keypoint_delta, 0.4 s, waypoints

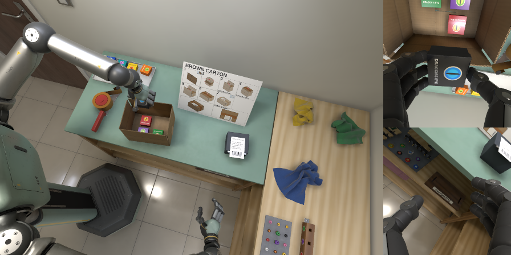R 79 1135 7, -1 56 83, 83 -46 32, 70, tips 0 -45 145, 23 43 147, 0 43 146, -23 43 147. L -237 964 499, 1 99 12, -99 -1 15, 52, tips 0 36 145, 23 -34 146, 0 -34 146, -23 -34 146. Base. Camera 1224, 0 94 35, 100 0 0

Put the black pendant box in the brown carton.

R500500500497501499504497502t500500500i500500500m500500500r500500500 L540585463516500498487499503t500490498i500506499m500505499r500506499
